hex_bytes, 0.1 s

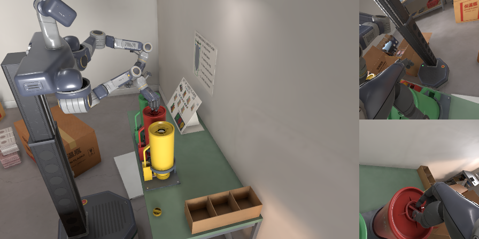R -136 784 1234, 2 100 -3, 86 -3 -51, 3, tips 15 34 124, 16 59 125, 7 44 74, -10 40 66, -21 39 59. L -281 730 1470, -7 100 5, 51 -1 86, 96, tips 15 36 106, 21 -130 107, 4 -131 108, -13 -131 105, -31 -125 84. Base. Camera 1779, 1 57 82, 100 -2 0

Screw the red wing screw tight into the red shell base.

800800800800818565F298007C780F7FD83981680080081380080080D8008008008037FB7FE800800800000800800800800800800800800800800800800800800800800800800
